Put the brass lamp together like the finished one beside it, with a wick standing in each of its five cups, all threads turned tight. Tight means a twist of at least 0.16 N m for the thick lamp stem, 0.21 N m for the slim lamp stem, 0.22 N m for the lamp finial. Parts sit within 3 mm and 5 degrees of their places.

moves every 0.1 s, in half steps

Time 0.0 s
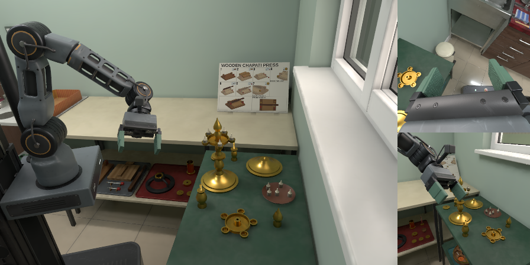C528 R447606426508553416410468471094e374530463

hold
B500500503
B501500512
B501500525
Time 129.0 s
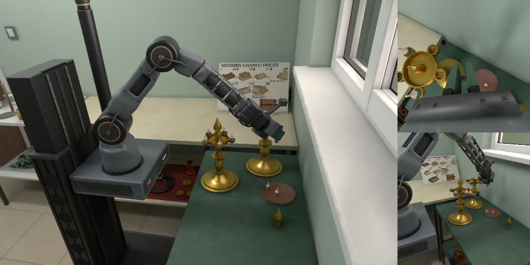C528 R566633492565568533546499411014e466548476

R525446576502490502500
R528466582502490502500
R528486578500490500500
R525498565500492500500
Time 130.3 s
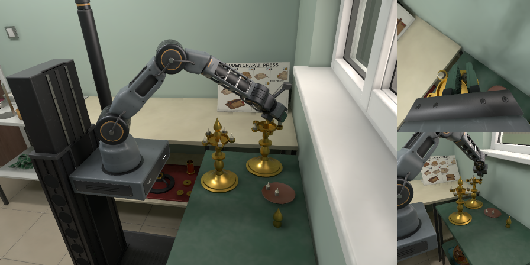C528 R574629514561568541555501417014e470552484

R500526498
R500522500
R500510500500500500512
R500504500
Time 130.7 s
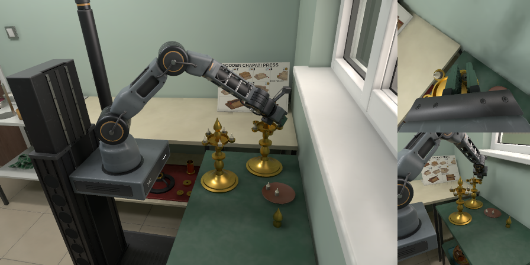C528 R574633514561568541556501417014e472554484

hold
hold
hold
hold
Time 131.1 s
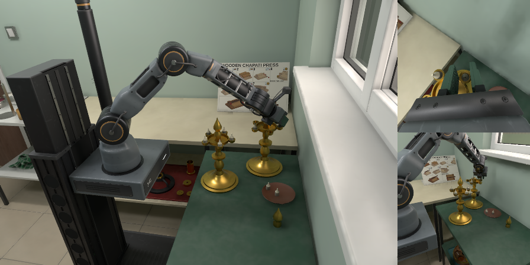C528 R574634514561568541556501417026e472554484

R500496500
R500486500
R498476498
R489476482498500502500
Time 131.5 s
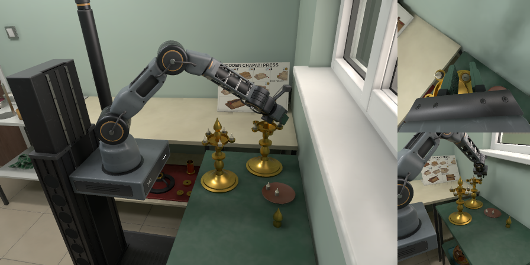C528 R574631514561568541555500417026e471553484

R476480463497500504500
R464488439497500504500
R455502421497500504500
R461522414497500506500
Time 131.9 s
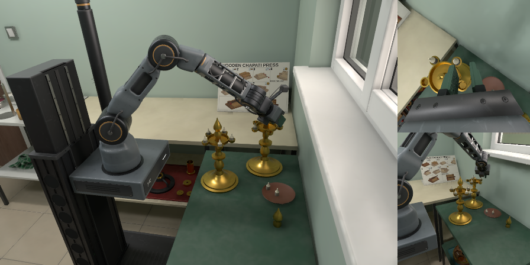C528 R566628502559570540555500417026e465547479

R470542417497500506500
R485562426497500506500
R498576435497500506500
R502584442497500506500
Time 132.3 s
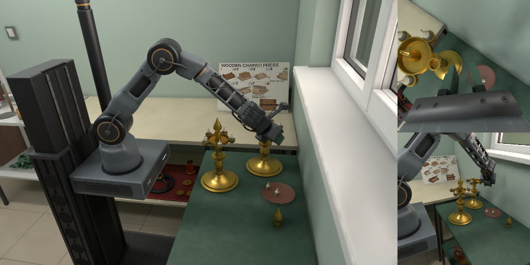C528 R562641485556573538555501417026e469550472

R504588446
R503586448497500504500
R501584449
R502576458498502502500
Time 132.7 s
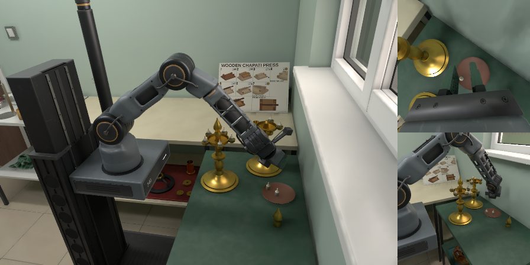C528 R563660474554576537556501417026e477561466

R500568467498502502500
R499550482498500502500
R499534494
R500520498
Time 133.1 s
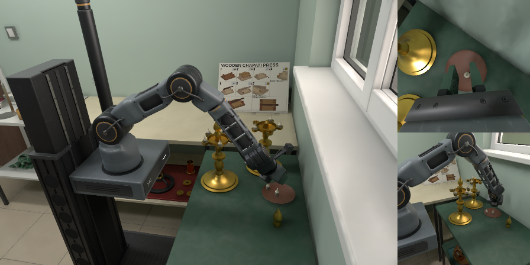C528 R563671469553577536555501417026e482569463

R500510500
hold
R500500500
hold
hold
